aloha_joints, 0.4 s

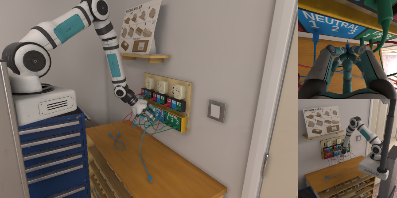R joints 4 48 116 58 -35 93, 615 -164 197, 47 -52 -71, -87 -43 -26, 16, tips 0 -18 147, 18 -6 147, 7 5 144, 12 -17 93, -6 -4 143. Torso joints 942. Camera -250 -697 593, 81 53 -26, 55 -84 2
[0.077, 0.842, 2.027, 1.013, -0.610, 1.624, 0.10, 0.000, -0.018, 0.147, 0.018, -0.006, 0.147, 0.007, 0.005, 0.144, 0.012, -0.017, 0.093, -0.006, -0.004, 0.143, 0.942]

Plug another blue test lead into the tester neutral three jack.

[0.085, 0.847, 2.025, 0.991, -0.609, 1.643, 0.09, 0.000, -0.018, 0.147, 0.017, -0.005, 0.147, -0.005, -0.004, 0.134, 0.013, -0.017, 0.093, 0.008, 0.005, 0.132, 0.942]
